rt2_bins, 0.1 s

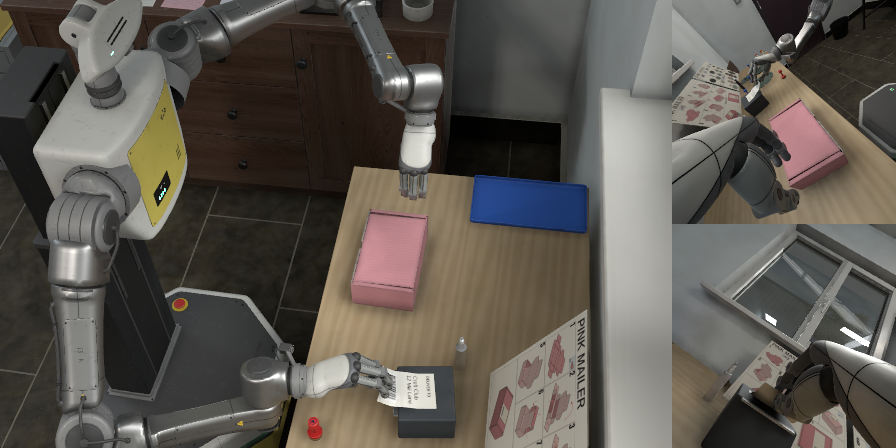R 621 -300 849, 80 13 -59, 58 9 81, 0, tips 18 45 133, 25 57 135, 6 58 135, -11 54 130. L 609 175 907, 0 14 -99, -4 99 14, 41, tips 14 -22 134, 25 -79 136, 6 -79 135, -11 -79 131. Base. Camera 777 -1094 2259, -17 63 -76, 98 19 -6

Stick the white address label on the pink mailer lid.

0 126 128 137 128 128 128 255 128 129 128 128 128 128 128 127 127 128 128 128 128 128 128 128 128 128 156 128 128 128 128 128 128 128 128 128 128 128 128 128 128 128
